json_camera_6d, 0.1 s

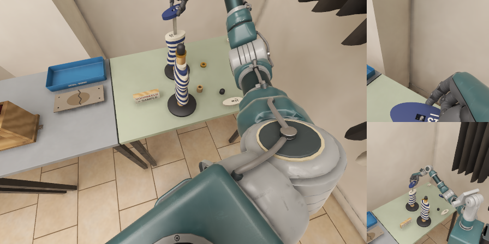R -33 -454 591, -43 59 69, -47 -79 39, 29, tips 14 16 124, 14 74 125, 7 45 62, -11 43 56, -22 41 51. Base. Head -34 63. Camera 652, 0 -45 -89
{"arm": {"position": [-0.033, -0.454, 0.591], "rotation": [-0.771, 0.159, -0.617, -0.473, -0.791, 0.387], "gripper": 0.029, "thumb": [0.014, 0.016, 0.124], "index": [0.014, 0.074, 0.125], "middle": [0.007, 0.045, 0.062], "ring": [-0.011, 0.043, 0.056], "little": [-0.022, 0.041, 0.051]}, "base": [0.000, 0.000, 0.000], "head": [-0.601, 1.101]}

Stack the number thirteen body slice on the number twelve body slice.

{"arm": {"position": [-0.034, -0.451, 0.597], "rotation": [-0.769, 0.159, -0.619, -0.475, -0.790, 0.387], "gripper": 0.014, "thumb": [0.016, 0.037, 0.120], "index": [0.018, 0.055, 0.120], "middle": [0.007, 0.046, 0.062], "ring": [-0.011, 0.044, 0.055], "little": [-0.022, 0.041, 0.051]}, "base": [0.000, 0.000, 0.000], "head": [-0.601, 1.100]}
